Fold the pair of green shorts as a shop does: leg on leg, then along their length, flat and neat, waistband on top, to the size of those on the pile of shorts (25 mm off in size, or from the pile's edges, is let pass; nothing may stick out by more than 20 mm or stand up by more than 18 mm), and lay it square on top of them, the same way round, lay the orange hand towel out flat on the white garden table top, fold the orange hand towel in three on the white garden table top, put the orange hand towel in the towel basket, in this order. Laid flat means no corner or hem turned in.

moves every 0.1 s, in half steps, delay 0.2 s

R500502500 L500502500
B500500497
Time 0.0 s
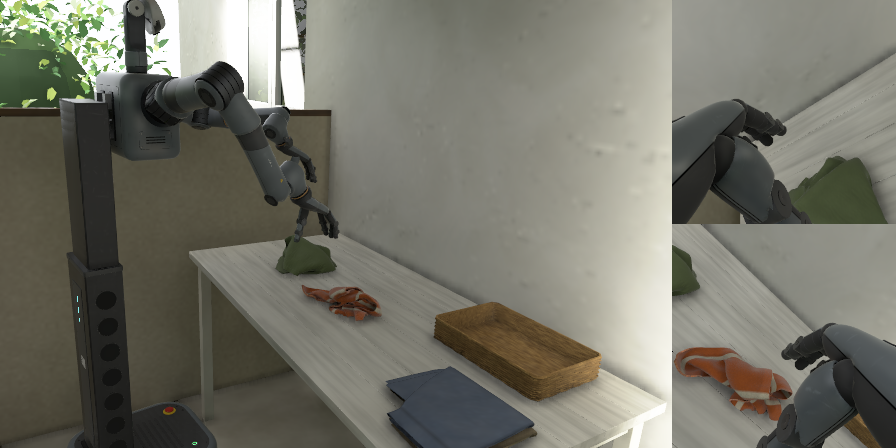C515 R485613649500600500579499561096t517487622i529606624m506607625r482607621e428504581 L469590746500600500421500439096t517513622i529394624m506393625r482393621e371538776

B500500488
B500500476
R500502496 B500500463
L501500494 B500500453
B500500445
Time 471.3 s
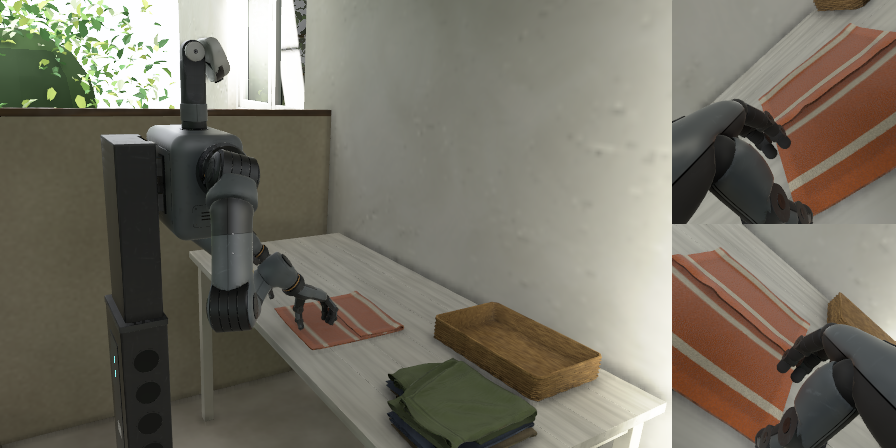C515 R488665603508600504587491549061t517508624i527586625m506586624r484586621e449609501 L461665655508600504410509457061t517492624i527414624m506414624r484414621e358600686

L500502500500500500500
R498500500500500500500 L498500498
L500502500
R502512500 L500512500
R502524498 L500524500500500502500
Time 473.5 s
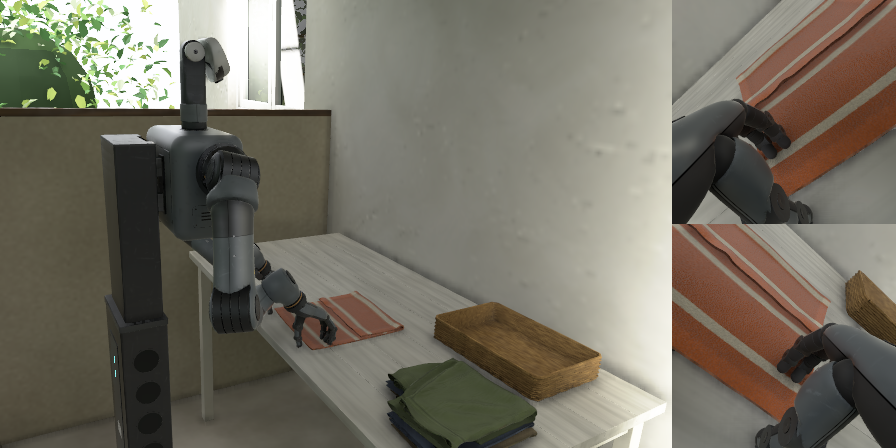C515 R487677603502600501588497548061t517508624i527585625m506586624r484586621e449611503 L461677654502600501410503457061t517492624i527414624m506414624r484414621e361603684

Ri500501500 Lm500499501
Li500500501
R500508500
Rm500500501
Rt500502500i500498500m500497501r500497500 Lt500497500i500502500m500502501r500503500
Rt500505500i500495500m500495500r500495500 Lt500495500i500503499m500505500r500505500
Rm500495500
Ri500495500m500495500r500495500 Lt500495500i500504500m500505500r500505500
Rt500504500i500495500m500495500r500495500 Li499505500m500505500r500505500
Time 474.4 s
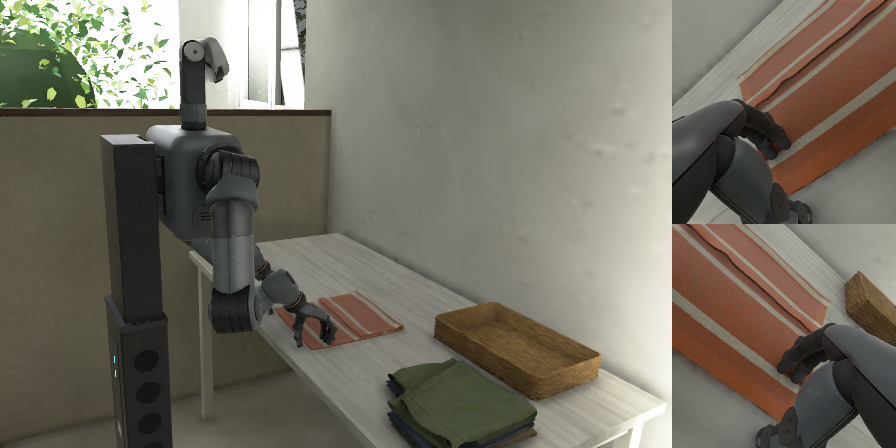C515 R488677603503600501588497548057t517509624i527583625m506584625r484583621e449611503 L461678654503600501410503457058t517491624i527416625m506416625r484418621e361603684

Rt500504500i500495500m500495500r500495500 Lt500495500m500505500r500505500
Rt500504500i500495500m500495500r500495500 Lt500496500i500505500m500505500r500505500
Rt500504500i500495500m500495500r500495500 L498506500t500496500i500505500m500505500r500505500
Rt500504500i500495500m500495500r500495500 Lt500496500i500505500m500505500r500505500
Rt500505500i500495500m500495500r500495500 Lt500496500i500505500m500505500r500505500
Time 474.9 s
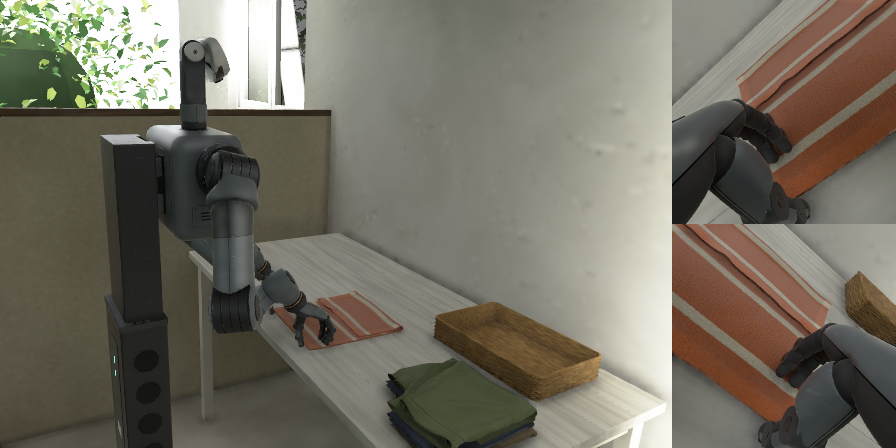C515 R488677603503600502587497548048t517514624i526578625m506578625r485575621e449611503 L461678654503600501410503457049t517487624i526421625m506421624r485425621e361603684

Ri500495500m500495500r500495500 Lt500496500i500505500m500504500r500505500
Rt500505500i500495500m500495500r500495500 L498508500t500496500i500505500m500504500r500505500
Rt500505500i499495500m500495500r500495500 Lt500495500i500505500m500504500r500505500
Rt500505500i499494500m500495500r500495500 Lt500495500i500505500m500504500r500505500
Rt500505500i499494500m500495500r500495500 Lt500495500i500505500m500504501r500505500
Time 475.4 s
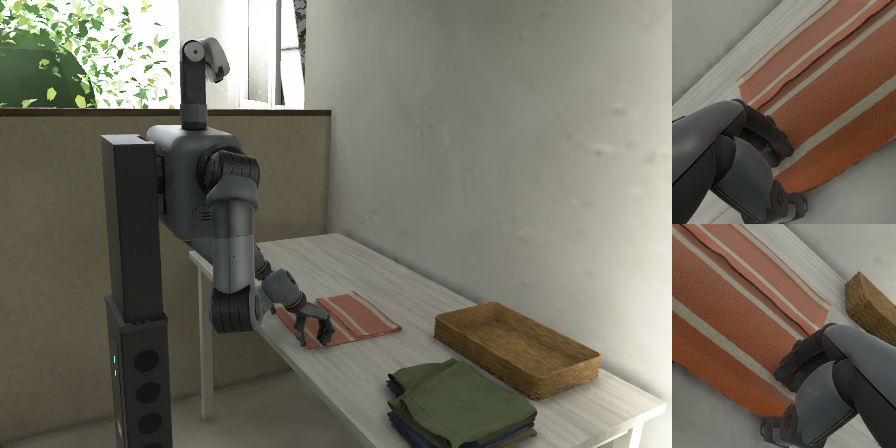C515 R488677603503600502587497548037t517519624i526573625m506572624r486568621e449611503 L461678654503600501410503457038t517482624i526426625m506427624r486432621e361603684

R498510498t500505500i499494500m500495500r500495500 Lt500495500i499505500m500504501r500505500
Rt500505500i499493500m500495500r500495500 Lt500495500i499506500m500505500r500505500
R498510496t500505500i499493500m500495500r500495500 Lt500495500i499506500m500505500r500505500
Rt500505500i499492499m500495500r500495500 Lt500495500i499506500m500505500r500505500
Rt500506500i499492499m500495500r500495500 Lt500495500i499507500m500505500r500505500
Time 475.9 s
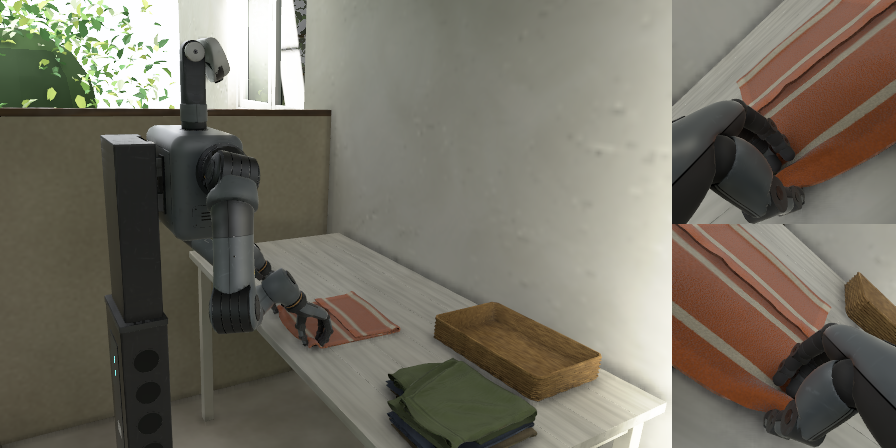C515 R488677603503600502587496548024t517526624i525567625m506565625r486560621e449611503 L461677654503600501410503457026t517474624i525432625m506433625r486440621e361603684

Rt500506500i499492499m500495500r500495500 Lt500495500i499507499m500505500r500505500
Rt500506500m500495500r500495500 Lt500495500i499508499m500505500r500505500
Rt500506500i499494500m500495500r500495500 Lt500494500i499508499m500505500r500506500
R498510496t500507500i499494500m500494500r500494500 Lt500494500m500505500r501506500
Rt500505498i500497499m500499499r500499500 Lt500493499i499507499m500506499
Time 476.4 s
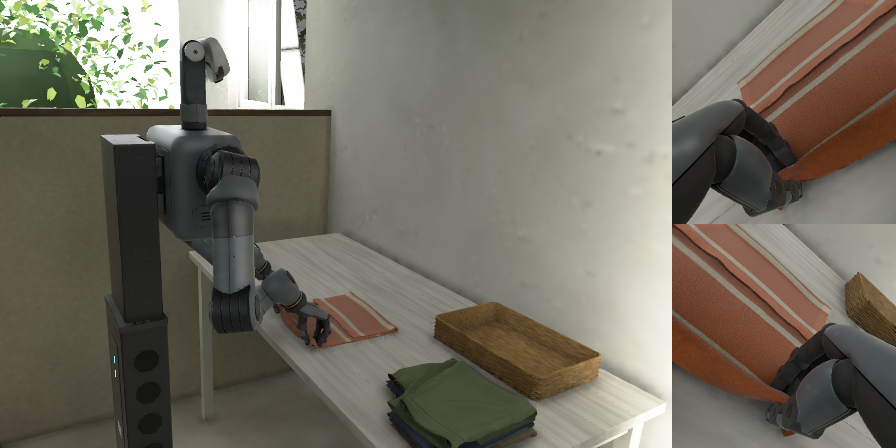C515 R488677603503600502587497548011t517532624i525559625m506559625r487553621e449611503 L461677654503600501410503457013t517468624i525439625m506439625r487447621e361603684

R498510496t502521493i499488495m500493497r500499499 Lt500491499i499507499m500501499
Rt504536485i498480491m500489495r500499499 L496508500t500495498i500503499m500502499r500497499
Rt505543479i498475489m500485494 Lt502481494i499510496m500506498r500497500
Ri498477490 Lt504467486i499518492m500511496r500498500
Lt506460479i498523489m500514494
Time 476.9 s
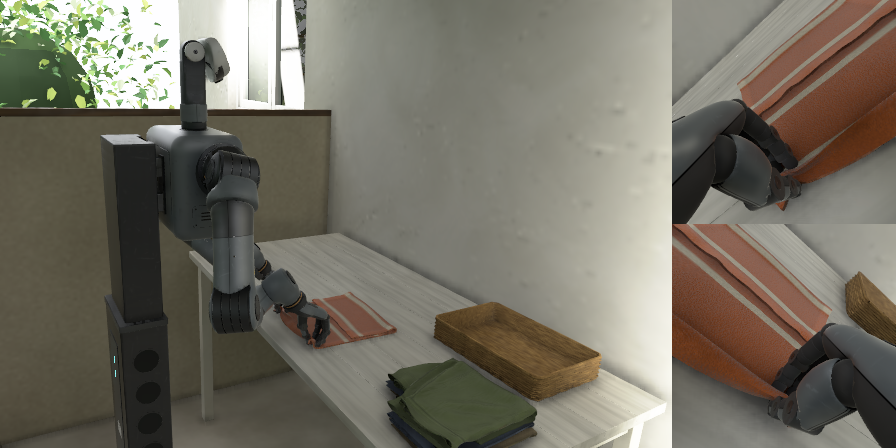C515 R488677603503600502587497548002t518538624i524556624m506556624r487550621e449611503 L461677654503600501410503457008t516466625i524442626m506441625r487451621e361603684

R500510496i498477489 L498510502
hold
Lt505466481
hold
L496508502
hold
Lt505466481i498523489
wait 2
R500498498498500502500 L502498504500502504500
R500484498496502504500 L507486505499502506500
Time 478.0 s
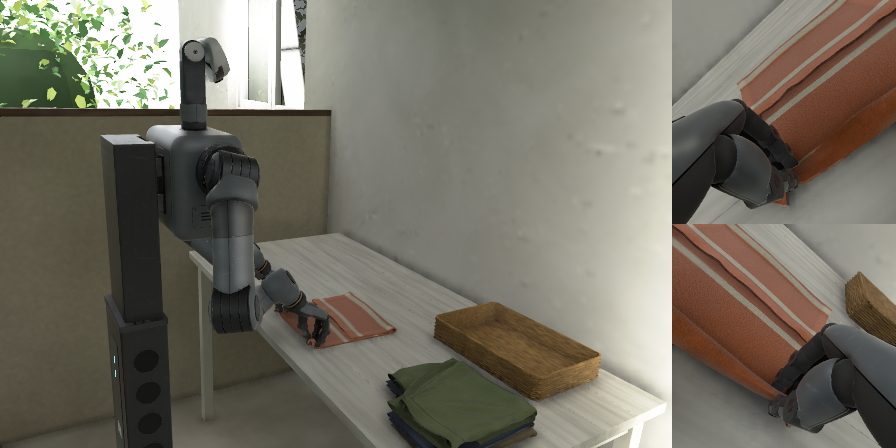C515 R488677603503600502587497548001t517538624i524555625m506556625r487550621e449611503 L461677654503600501410503457000t517459623i524443625m506441625r487450621e361603684

R504476502495502507500 L511478505499502506500
R506472503495502507500 L515474507499504506500
R511472505497502506500r500499500 L517472508499502506500
R517474508497500506500 L519472508497500508500
R525474510495500507500 L523472510497500508500
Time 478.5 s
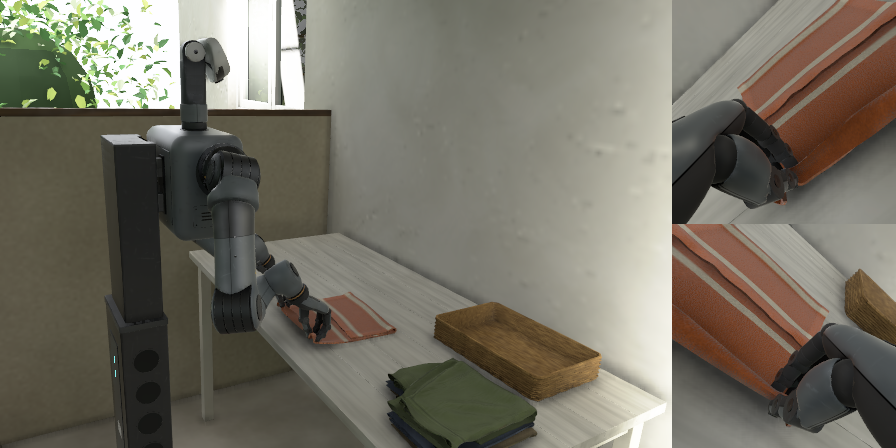C515 R488672603498600499588502547001t517538624i524555625m506556625r487550621e450611504 L463672655499600500409499459000t517459623i524443625m506442625r487450621e364602686

R529474513495500509500 L525474512497500508500
R532476515495500509500r500499500 L529476513495502509500e536492519
R532478515495500509500 L532480515495502511500e540492518
R534482515495500509500 L532480517497500510500e540494514
R536484515495500511500 L534482517497500508500e539496512
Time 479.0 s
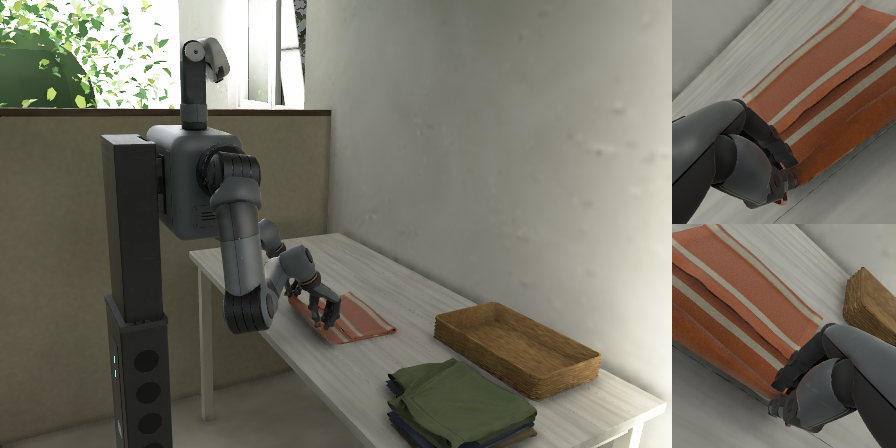C515 R494665606491599495588510547001t517538624i524555625m506556624r487549621e456613509 L469665658491600496409490460000t517459623i524443625m506442625r487450621e371601691

R538484517495500511500e541504530 L536484519497500508500
R538484519495500509500 L538486519497500510500
R540488518495500509500 L540488518495500511500
R540496518495500509500 L540494518495500511500
R540500518495500509500 L540500518497500510500
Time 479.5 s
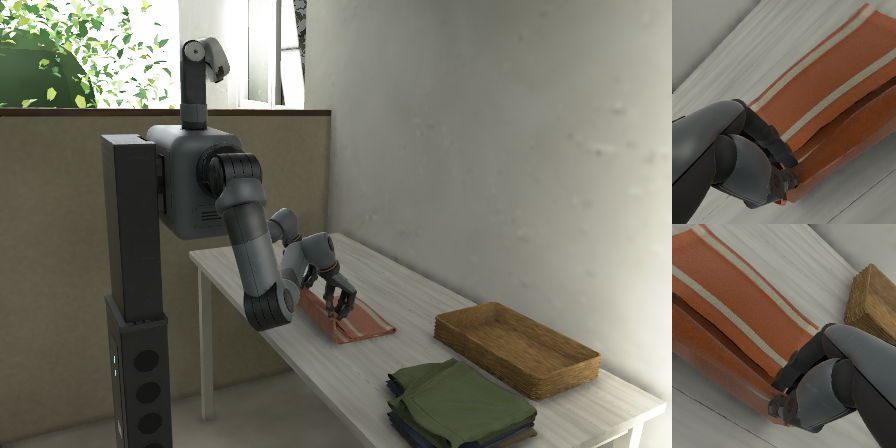C515 R504659611482598490586520546001t517538624i524555625m506556624r487549621e466614517 L479659663482598493410480460000t517459623i524443625m506442625r487450621e383600694

R540506516495500511500 L538504519497500510500
R540510516495500511500 L538510519497500508500
R538514519495500509500 L538514519497500508500
R538516517495500509500 L538516519495500509500
R536518517497500508500 L536516519495500509500
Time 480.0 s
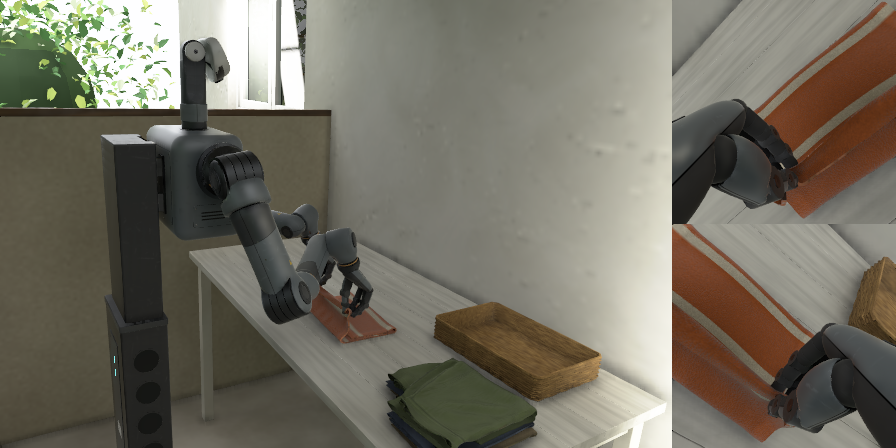C515 R514659616473595485584531545001t517538624i524555625m506556624r487549621e474614527 L489659668472595488413470461000t517459623i524444625m506442625r487450621e395600694

R534518515497500508500 L534518517497500508500
R531518513495500507500t505539479 L532518515497500508500
R531520513495500507500 L529520513497502508500
R529522513497500506500 L527522513499500506500
R525522512497500506500 L525522512499500506500
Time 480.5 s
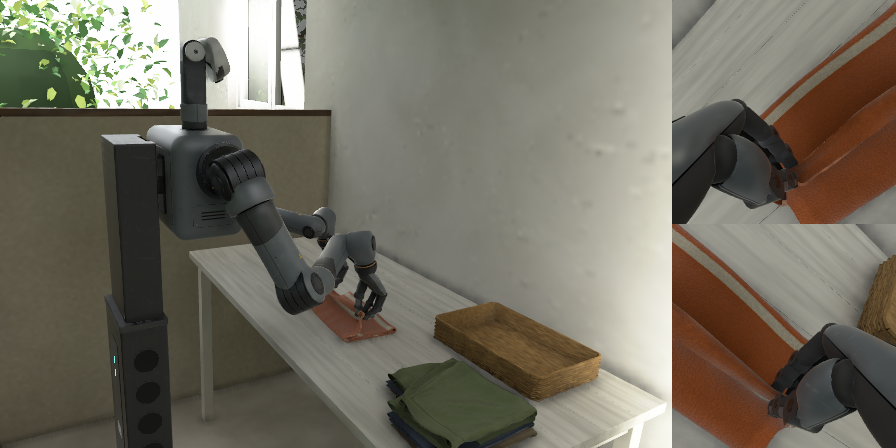C515 R523663620465592481581540543001t517538624i524555625m506556624r487549621e481613537 L499663672464592484416460463000t517459623i524444625m506442625r487450621e407599692

R523522510497500506500 L523522512497500506500
R523522510499500506500 L521522512497500506500
R519520508498500504500 L517522510499500506500
R510514503498500502500 L511514505
hold
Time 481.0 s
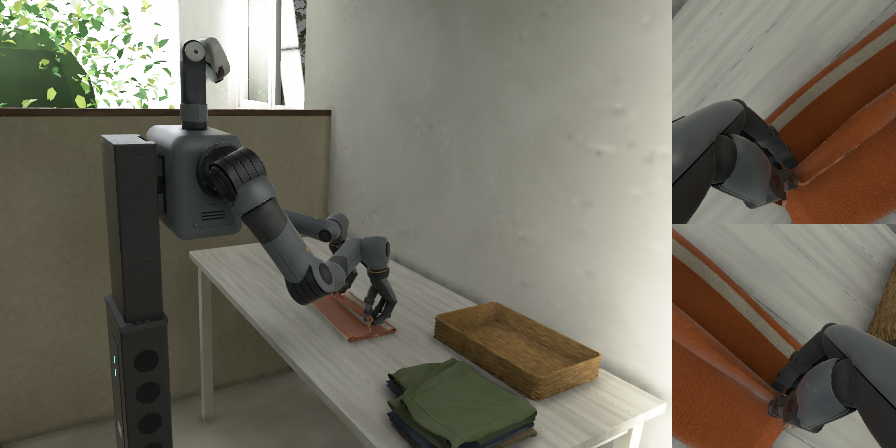C515 R530669624459589478578546542001t517538624i524555625m506555624r487549621e486610545 L505669676457589481419454464000t517459623i524444625m506442625r487450621e417598688

hold
hold
R500502500
Rt505538479i498478489 Lm500512494
R502500502t503525488i499489494m500497497r499508501 L502500502t503479490i499512495m500504497r499493501
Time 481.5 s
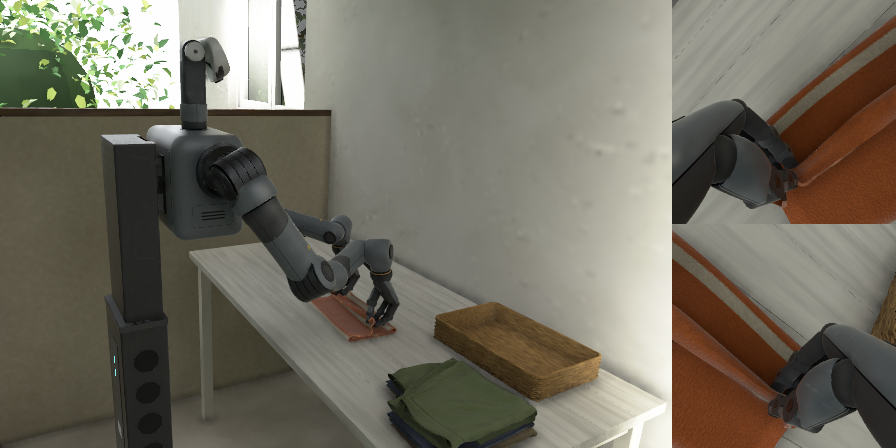C515 R531670624458588478578547541001t517538624i524555625m506555624r487549621e486610547 L507670676456588481420453464000t517459623i524444625m506442625r487450621e419598687

R504498502t500497498i501510500m500513500r498520501 L504500502t500507500i501491500m500488500r498482501
R504498502t499477500i502520500m500522500r497531501 L504498502t500526501i502478500m500484499r497472500
R504500502t499472500i502525500m500520501r498521499 Lt500531501i502479500m500479500r498479500
R504498504t499475500i502520499m500516500 L504498500500500498500i502482500m500485500r499489499
Rt500490500i501509500m500507500r499505499 L504498500t500511500i501492500r499494499
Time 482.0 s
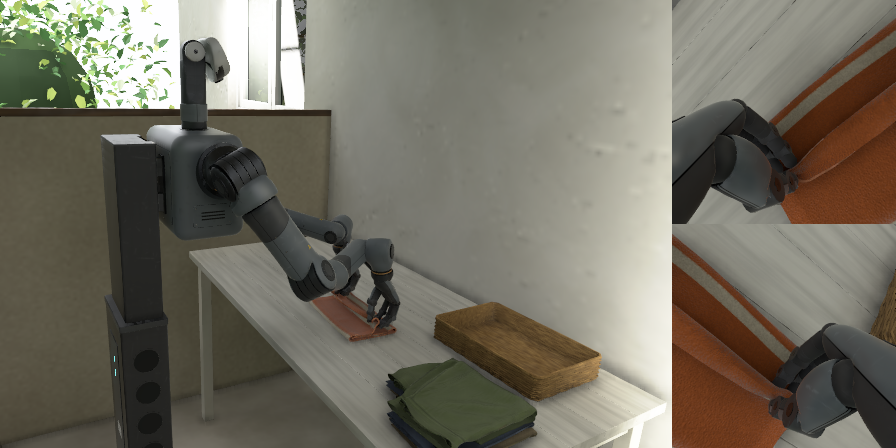C515 R532670625458588477578547541014t517534623i525563625m506567624r486567623e487610547 L507670677456588481420453464014t517465623i525436625m506433625r486433622e420598687

R502498502i500502500 L504498502t500502500i500497500
R504498502
R504498504500502498500t500501500i500499500 L504500500
R504500504 L504500502
R502500502 L504498502
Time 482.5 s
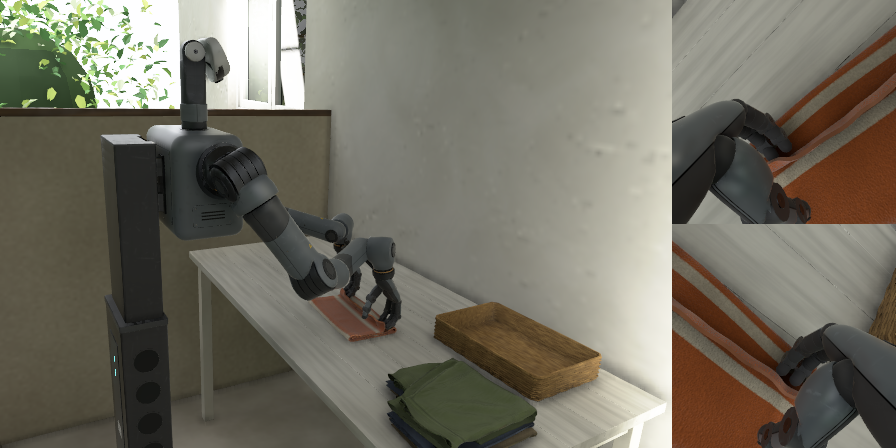C515 R533669625458588477578547541053t517512624i527582625m506581624r484580621e487609548 L508669677457588481419453464053t517488624i527419625m506418625r484419621e420597687

R502498502 L504498502498500498500
hold
L500502502500500500500
R500502500
hold
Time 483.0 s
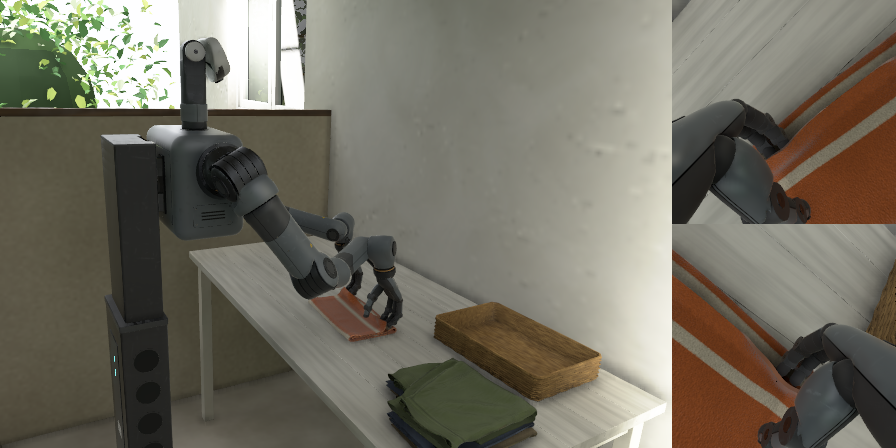C515 R534668626459588478578547541052t517512623i527581625m506581624r484581621e488609549 L509668677458588480419453465053t517488624i527419625m506418625r484419621e421597687

R502500502502500500500 L502500500
R509494505502500498500 L508494503502500498500
R517488506502500496500 L517486506502500496500
R521482510504498496500 L521480508504500496500
R523478510505498493500 L521478508503500494500e511486507
R521476510507500489500 L521476508505500489500
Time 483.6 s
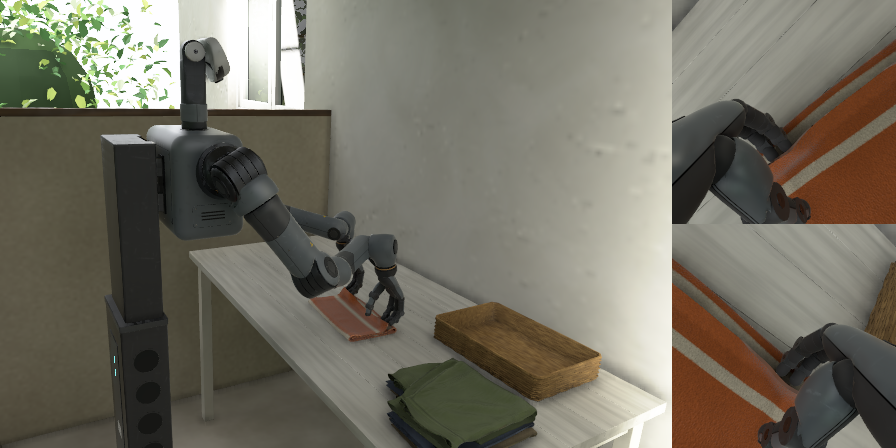C515 R536667627460589479579545541052t517512623i527581625m506581624r484581621e489608550 L511667678459589481418455464053t517488624i527419625m506418625r484419621e422596687

R519474508509500485500 L519472510507500485500
R515472509508500483500e504498482 L517470508508500481500
R515472507510500481500 L515470507508500479500
R513474507510500481500 L513474507508500481500
R510478503508500483500 L511480505506500483500
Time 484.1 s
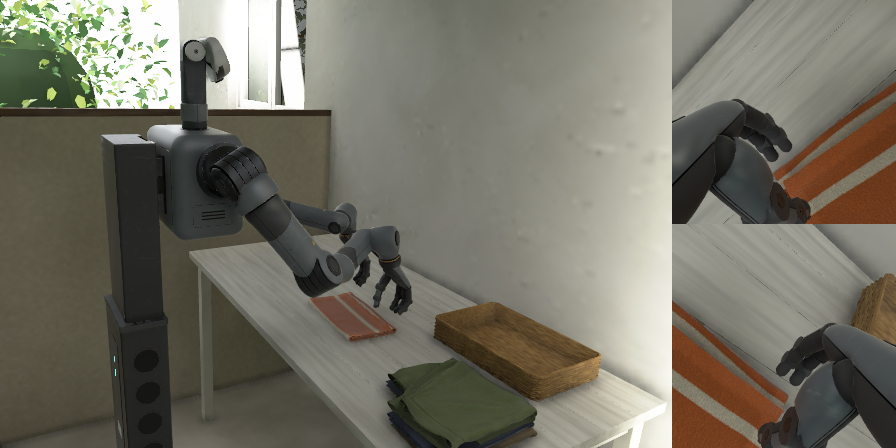C515 R542660630470594485583533544052t517512623i527581625m506581624r484581621e490607548 L517659681469594487414467462053t517488624i527419625m506418625r484419621e421594689

R506486503 L504488504505500489500
hold
hold
L500504500
hold
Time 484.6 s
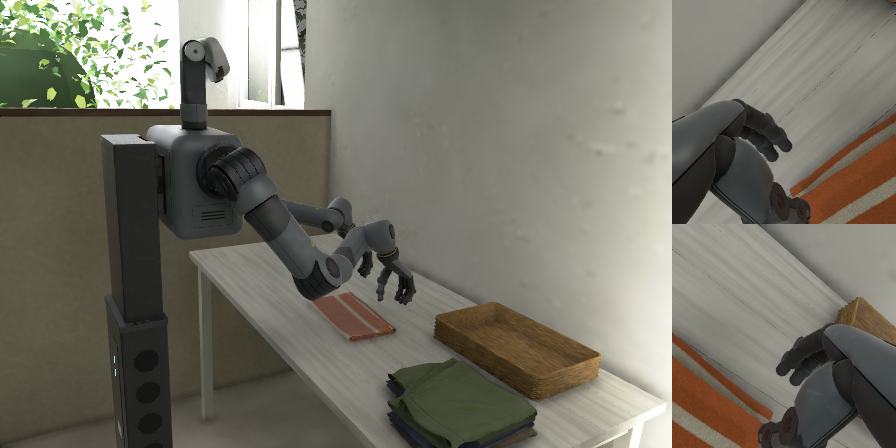C515 R545654631482598491586521546052t517512623i527581625m506581624r484581621e490607544 L520654682481598492410480461053t517488624i527419625m506418625r484419621e418595691

hold
hold
hold
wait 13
R479502490502500496500t500497500i500503500m500503500r500504500 L481502490502500496500t500503500i500497500m500497500r500497500
R458504482503500492500 L462502477503500492500
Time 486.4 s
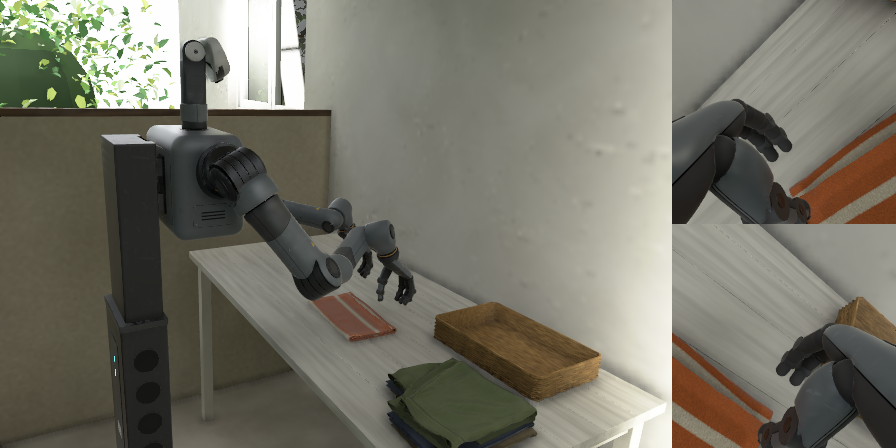C515 R545655631481598490586521546052t517512623i527581625m506581624r484581621e490607544 L520655682481598492410479461053t517488624i527419625m506418625r484419621e418595691

R446504479505500491500 L449504473503500492500m500498500
R444504477505500489500 L447506471503500490500
R446510477505498489500 L449510473503500490500
R448514479505498489500 L451514474503502490500e444510505
R450516481507500489500 L453518474505502489500e446510503
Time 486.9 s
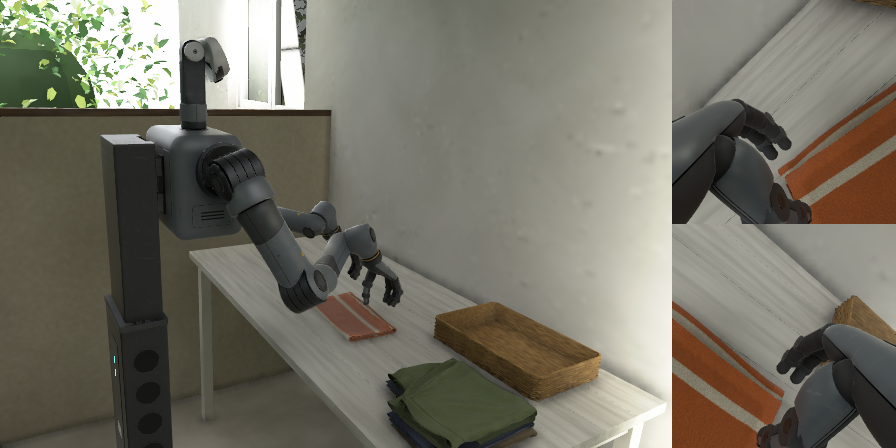C515 R533655626490599494588512547057t517510623i527584625m506584624r484584621e482612535 L509655676489599495409488460058t517490624i527416625m506416625r484416621e406599693

R450518479507500489500 L453520474505500487500e445512497
R452520478505498489500 L454520476505500487500e447514493
R454524480505498489500 L456522478505502489500
R456532482505500491500 L460532480503500490500
R464538483505500493500 L464540483503500492500
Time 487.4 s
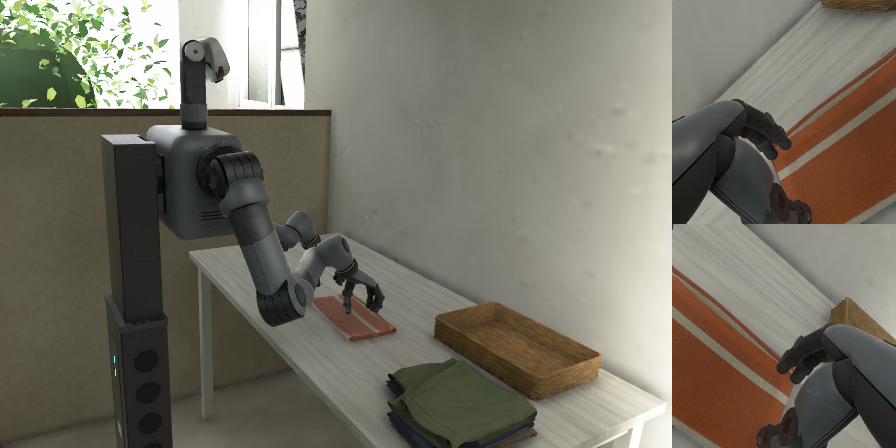C515 R520660621500600500588500548058t517510623i527584625m506584624r484584621e471615524 L497660669500600500408500461058t517490624i527416625m506416625r484416621e391602692

R473546487503500494500 L473546487501500494500
R485548491502500496500e483500492 L485548491502500496500
R494548497502500498500e492500499 L494548497
R498544498 L498544500
R500526500 L500526500
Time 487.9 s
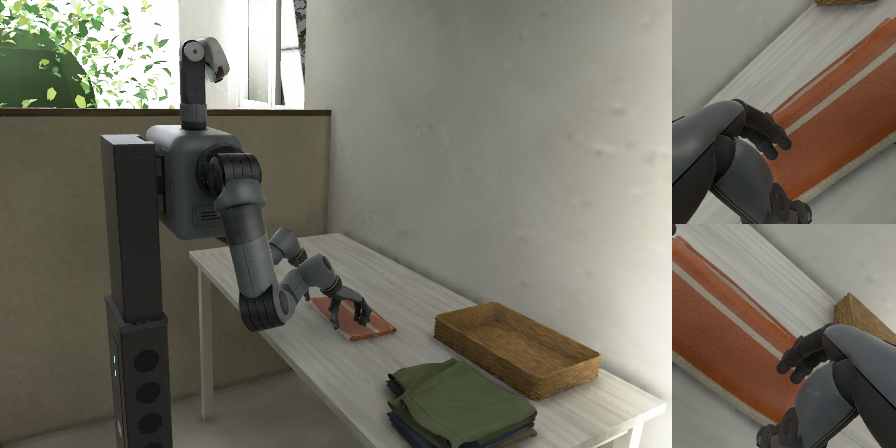C515 R513671617506600503587493548058t517510623i527584625m506584624r484584621e462616518 L489671665506600503408507461058t517490624i527416625m506416625r484416621e382606688

hold
hold
R500502500
R500506500 L500506502
R500508500 L500508502
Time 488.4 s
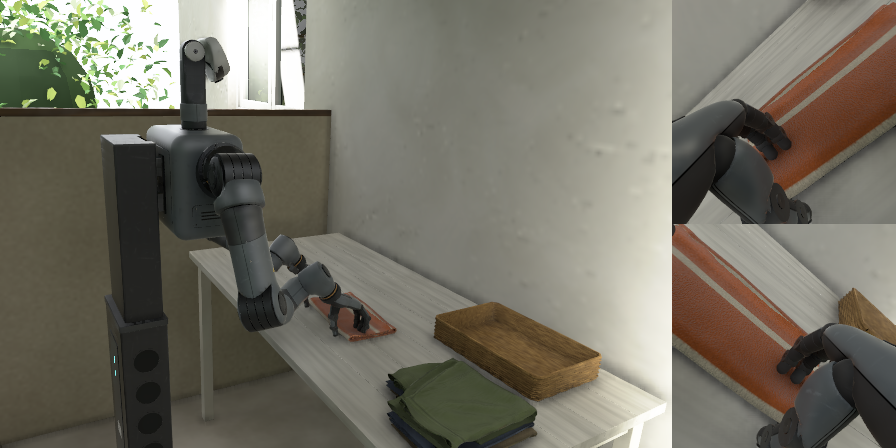C515 R513675617507600504587493548058t517510623i527584625m506584624r484584621e461616518 L489675665506600503408507461058t517490624i527416625m506416625r484416621e382607686

R500508500 L500508500
R500508500 L500508500
R500508500 L500508500
hold
L502506500
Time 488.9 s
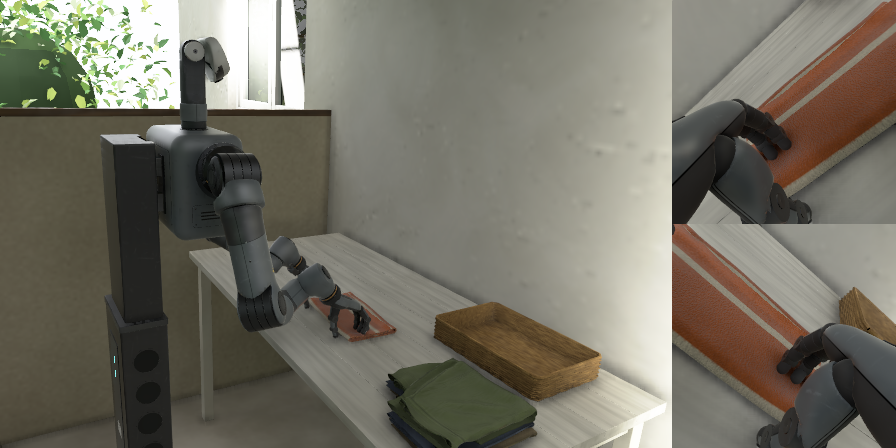C515 R513676617507600504587492548058t517510623i527584625m506584624r484584621e461616518 L489676666506600503408507461058t517490624i527416625m506416625r484416621e382608685

R500508500 L502508500
hold
Rm500500501
hold
Li500500499
Ri500500501
Rm500501500r500500499 Lr500499500
Rt500503500i500497500m500497500r500497500 Lt500497500i500504500m500503500r500503500
Rt500505500i500496500m500495500r500495500 Lt500495500i499506501m500505500r500505500
Rt500505500
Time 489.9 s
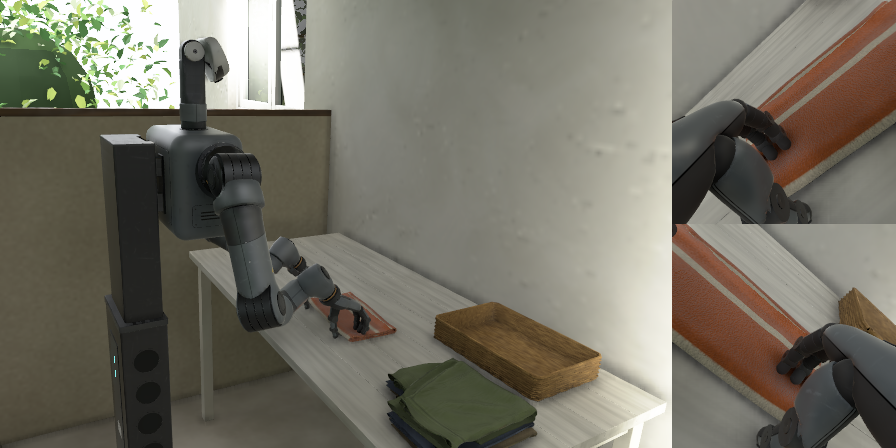C515 R513676617507600504587492548058t517509623i527583625m506584625r484584621e461616518 L489676665507600503408507461058t517491624i527416624m506416624r484416621e382608685

Rt500505500i500495500m500495500r500495500 Lt500496500i499505500m500505500r500505500
Rt500504500i500495500m500495500r500495500 Lt500496500i500505500m500505500r500505500
Rt500504500i500495500m500495500r500495500 Lt500496500i500505500m500505500r500505500
Rt500504500i500495500m500495500r500495500 L498508500t500496500i500505500m500505500r500505500
Ri499494500m500495500r500495500 Lt500496500i500505500m500505500r500505500
